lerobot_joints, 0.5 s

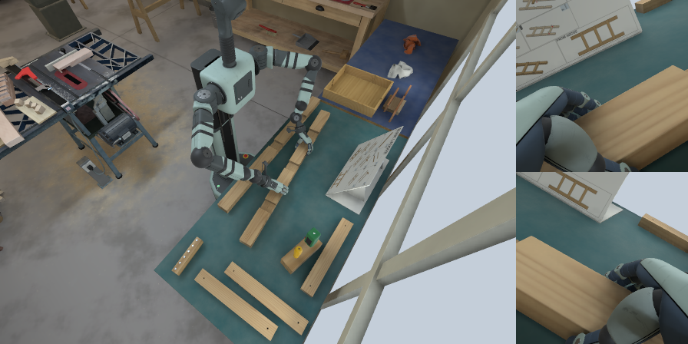R joints 86 56 50 101 1 12 -53, 506 -198 21, -1 45 -89, 100 8 3, 62, tips 13 1 104, 18 76 105, 3 76 105, -10 75 102. L joints 89 34 44 111 2 44 -27, 482 76 21, 8 -45 -89, -99 -11 -3, 63, tips 13 1 104, 18 -76 106, 4 -74 105, -10 -73 102. Torso joints 812. Base. Camera 818 -791 1206, -33 42 -84, 81 59 -2
{"right_j1.pos": 85.7, "right_j2.pos": 56.1, "right_j3.pos": 50.4, "right_j4.pos": 101.0, "right_j5.pos": 0.6, "right_j6.pos": 12.2, "right_j7.pos": -53.2, "right_grip.pos": 77, "right_thumb_x.pos": 12.8, "right_thumb_y.pos": 1.4, "right_thumb_z.pos": 104.3, "right_index_x.pos": 17.7, "right_index_y.pos": 76.1, "right_index_z.pos": 105.3, "right_middle_x.pos": 3.5, "right_middle_y.pos": 75.9, "right_middle_z.pos": 105.1, "right_ring_x.pos": -10.4, "right_ring_y.pos": 75.2, "right_ring_z.pos": 102.1, "left_j1.pos": 89.1, "left_j2.pos": 33.9, "left_j3.pos": 43.8, "left_j4.pos": 110.8, "left_j5.pos": 1.8, "left_j6.pos": 44.1, "left_j7.pos": -27.3, "left_grip.pos": 79, "left_thumb_x.pos": 12.7, "left_thumb_y.pos": 1.3, "left_thumb_z.pos": 104.3, "left_index_x.pos": 17.5, "left_index_y.pos": -75.8, "left_index_z.pos": 105.6, "left_middle_x.pos": 3.6, "left_middle_y.pos": -73.5, "left_middle_z.pos": 105.4, "left_ring_x.pos": -10.4, "left_ring_y.pos": -73.4, "left_ring_z.pos": 102.1, "t1.pos": 811.6, "forward.pos": 0.0, "left.pos": 0.0, "turn_left.pos": 0.0}

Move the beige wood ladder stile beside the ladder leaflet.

{"right_j1.pos": 85.6, "right_j2.pos": 56.0, "right_j3.pos": 50.4, "right_j4.pos": 100.9, "right_j5.pos": 0.7, "right_j6.pos": 12.2, "right_j7.pos": -53.1, "right_grip.pos": 53, "right_thumb_x.pos": 16.7, "right_thumb_y.pos": 49.6, "right_thumb_z.pos": 91.5, "right_index_x.pos": 17.3, "right_index_y.pos": 48.9, "right_index_z.pos": 101.2, "right_middle_x.pos": 3.4, "right_middle_y.pos": 61.6, "right_middle_z.pos": 103.0, "right_ring_x.pos": -10.4, "right_ring_y.pos": 69.3, "right_ring_z.pos": 102.1, "left_j1.pos": 89.0, "left_j2.pos": 33.9, "left_j3.pos": 43.8, "left_j4.pos": 110.7, "left_j5.pos": 1.9, "left_j6.pos": 44.0, "left_j7.pos": -27.3, "left_grip.pos": 53, "left_thumb_x.pos": 15.7, "left_thumb_y.pos": -46.3, "left_thumb_z.pos": 94.7, "left_index_x.pos": 16.8, "left_index_y.pos": -47.0, "left_index_z.pos": 101.4, "left_middle_x.pos": 3.5, "left_middle_y.pos": -58.7, "left_middle_z.pos": 103.1, "left_ring_x.pos": -9.8, "left_ring_y.pos": -66.9, "left_ring_z.pos": 102.2, "t1.pos": 811.6, "forward.pos": -0.1, "left.pos": -0.1, "turn_left.pos": 0.0}
